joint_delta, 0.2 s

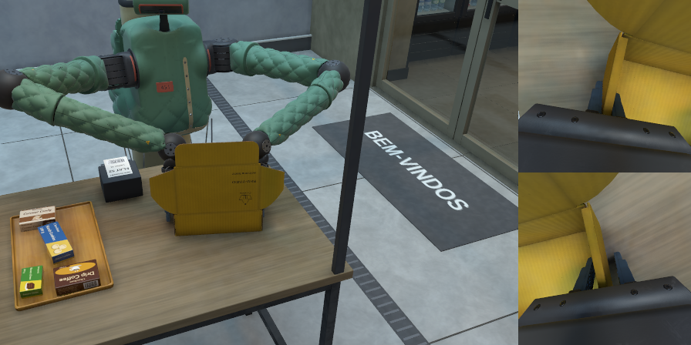R joints 115 44 -120 109 78 -69 86, 819 -234 23, 38 -13 -92, -33 -94 0, 34. L joints 98 27 -100 92 78 -67 49, 904 2 22, 38 -13 -92, -33 -94 0, 10. Torso joints 457. Base. Camera 2113 -613 1036, -75 38 -54, 44 90 2

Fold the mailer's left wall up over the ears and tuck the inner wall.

R522507510521506479507500 L518517511532498490514525 T501 B500500500
